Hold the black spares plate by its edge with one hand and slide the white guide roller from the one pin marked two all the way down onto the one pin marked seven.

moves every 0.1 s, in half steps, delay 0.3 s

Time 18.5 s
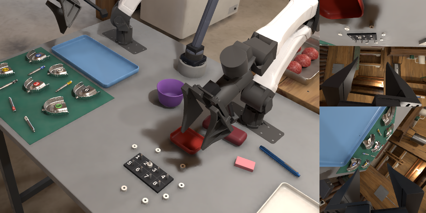C540 R435654523464551422549439438075 L534658400436559451552486416075

hold
R499502494504500502500 L499502505510496501500
R496506481508498507500 L495504512525490504500
R503500450513486514500 L492506514543482507500
R512490410516470523500 L485504514560472507500
R532484372516450532500 L478498506571464510500
R550480343517436537500 L474498503579456509500
R558480330514426540500 L473500504583450507500
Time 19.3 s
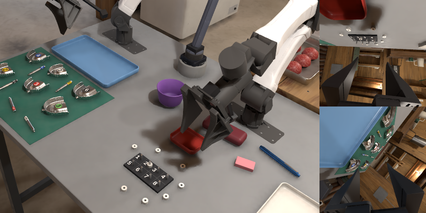C540 R437654519468552421554442440075 L533660400438563454556495417075

R563482322514420543500 L475502508588444504500
R566490323510416545500 L476502510588442504500
R568494326508414546500 L476502510589438501500
R572500330507412544500 L477502509587436498500
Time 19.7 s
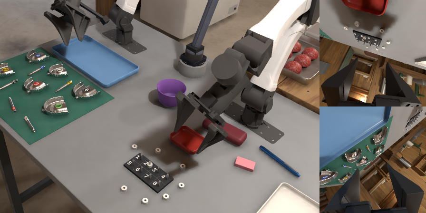C540 R450653496494556417580453463075 L529659398443574465570521432075

R575504338508410542500 L476502507586434496500
R580506344508408537500 L475502508585432495500
R588508349507406533500 L475502505583430491500
R588514354505410529500 L475502505582428489500
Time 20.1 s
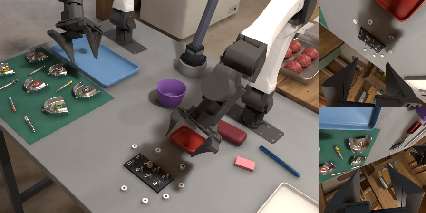C540 R463652469520561423595469501075 L525659397451585480584541465075

R588518358503416526500 L474502503581428488500
R584524382503426521500 L473502502579426484500
R576532407505438516500 L475502501578426482500
R567538428505450513500 L473506497574428480500
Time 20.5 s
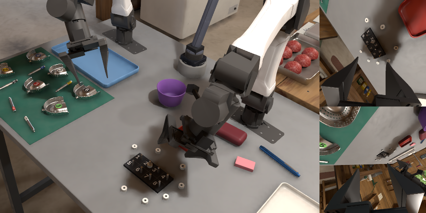C540 R474651442539565435590486541075 L521661395457590497590543506075

R560544440506458510500 L472510496571428479500
R555548443505468509500 L472518491564434479500
R548554444503476510500 L475526489558440480500
R541554460 L483534494548452483500
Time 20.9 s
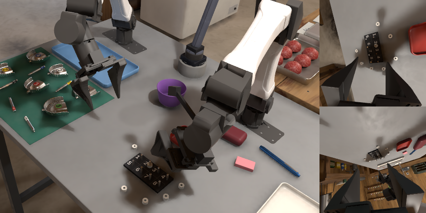C540 R484653423549568445576497565075 L518662394463592514585527545075

R533552474506490506500 L493538504538464485500
R522544487507494505500 L497536506527476491500
R513534495508500502500 L497528502
R507526496 L497524499511490498500
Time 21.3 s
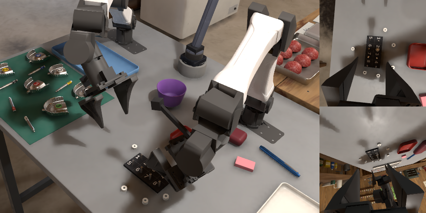C540 R491657413553569450569501573075 L515666393466590528572506569075

L497522499507494500500
hold
L500514500
R503520501507502500500
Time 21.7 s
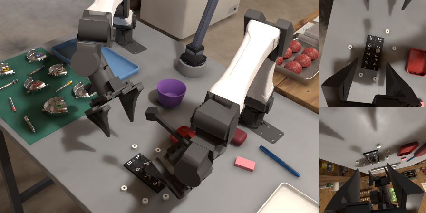C540 R493660412553570452568500574075 L514669393467589531568499574075

hold
hold
R504520502
hold
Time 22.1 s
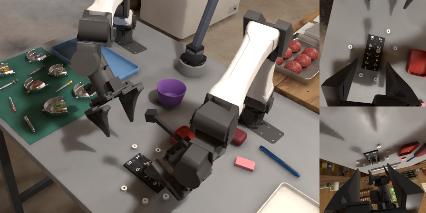C540 R493660412553570451568500574075 L514669392467589530567500574075

R506528494503502501500
R509540481497502502500
R518556471495500503500
R528572469495500503500
R535570468493498504500
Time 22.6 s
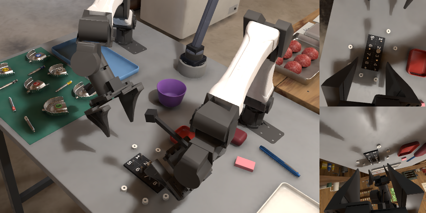C540 R494660412553570452568500574075 L514669392467589530567500574075

R533572469495498503500
R527572475
R518568480498500501500
R510558485
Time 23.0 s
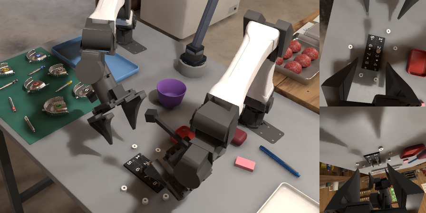C540 R497666409553569450567503574075 L514669392467589530567500574075

R506550490
R506542490
R507538492
R507540496
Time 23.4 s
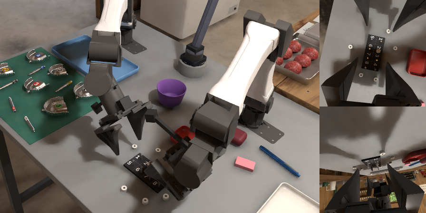C540 R500671406554568450566504575075 L514669392467589530567500574075

hold
hold
hold
hold
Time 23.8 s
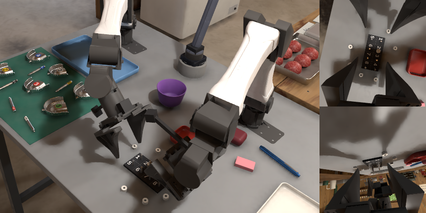C540 R500672405554567448566506575075 L514669392467589530567500574075

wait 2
R507540496504500502500 L488502516504498502460
R511542487501500502500 L478494529505500504460
R514550485 L470496543505502504462
R516556484 L467496551506504503500
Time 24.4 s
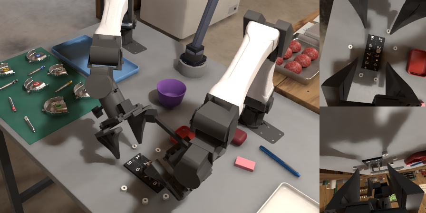C540 R501672405554566448566506575075 L514669392467589530567500574071

R516558488503502501500 L470494548505504504500
R513556495503502501500 L476492537504502502500
R510550497 L484492523502500503500
R509550499505502501500 L487494517502500503500
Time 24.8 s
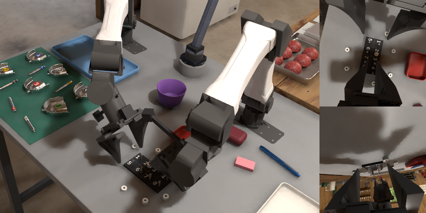C540 R502677404554567449565505576075 L511671398468589534569497573022

hold
hold
hold
R508550502505502501479
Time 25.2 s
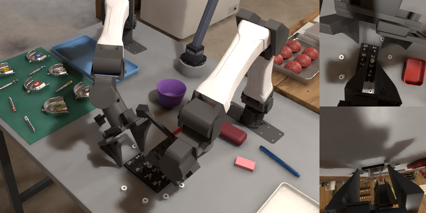C540 R503678403554566448565506575075 L509672401470588536570495572022

hold
hold
R507550508508500502500
hold
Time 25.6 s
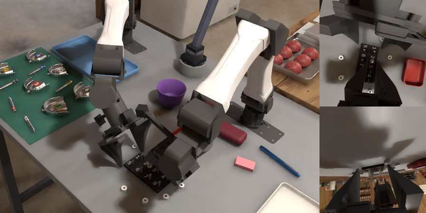C540 R503678403554566448566506575060 L509672401470588536570495572022

R508550509508500502492
hold
hold
L501518497500496500500
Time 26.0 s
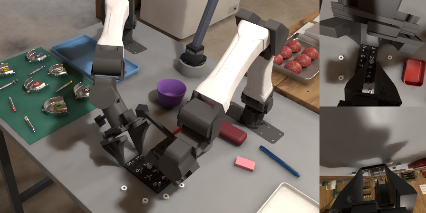C540 R503678403554566447566506575060 L509672401470588536570495572022

L508542490500494496500
L510556489
L511560491500496493500
L510556494502496492500
L511544496
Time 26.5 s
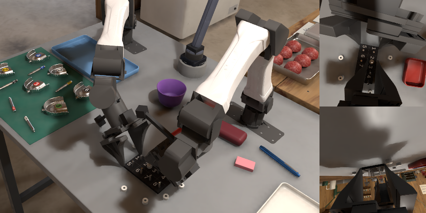C540 R503677403554566447566506575060 L510674401469588535569495572022

L510532497
hold
hold
hold
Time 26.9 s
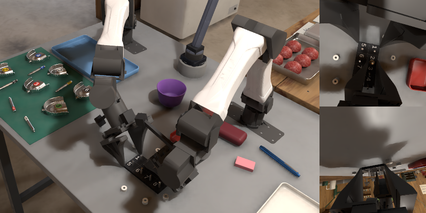C540 R503677402554566447566506575060 L510679401470589535568494573022

hold
L510518497501498495478
hold
hold
hold
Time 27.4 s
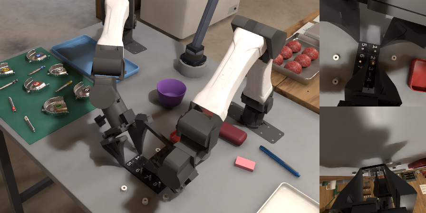C540 R503677402554566447566506575059 L510679401470589535568495573022

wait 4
L507488496500498496500
L506462494499498498500
L506446494497498499500
L507436492497500499500
L509452481496502498500
L511474468500502496500
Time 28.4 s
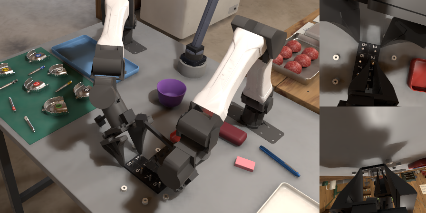C540 R503677402554566447566506575059 L510678401470589535568494573013

L512494453
L514508448
L513520455501502495500
L513520467
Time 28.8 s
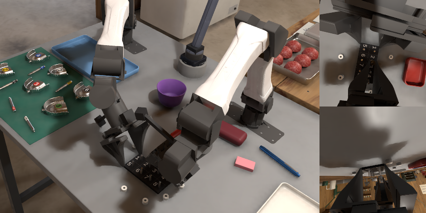C540 R503677402554566447566506575059 L510672399470589535569495573013

L511512475
L507508480
L506506483
L505508485
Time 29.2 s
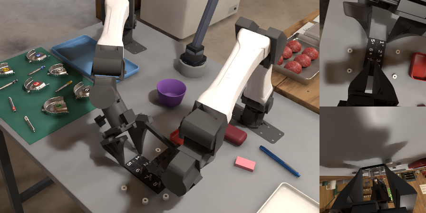C540 R503677402554566447566506575059 L511673392471589535568494573013

hold
hold
hold
hold
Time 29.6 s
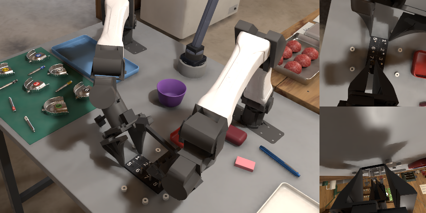C540 R503677402554566447566506575060 L511673390471589535569494572013

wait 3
L507512492
L506516490
L506520490
L504522491502502496500
L504520491
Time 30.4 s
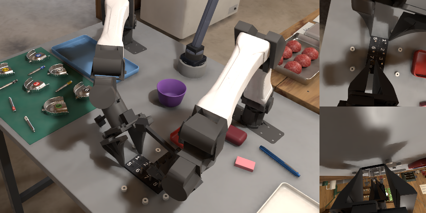C540 R503677402554566447566506575060 L511673390471589535569494572013

hold
hold
hold
hold
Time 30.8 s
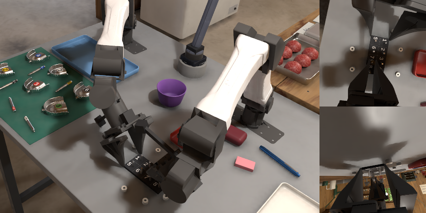C540 R503677402554566447566506575059 L510674390471589536569493572013

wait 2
L506524494
L507536496
L510544497
L511550498
L512550500501500495500
L512544500
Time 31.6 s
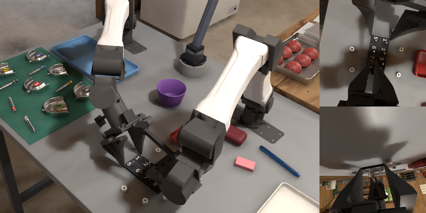C540 R503677402554566447566506575059 L510675390471589536569493572013

L510536501
hold
hold
hold
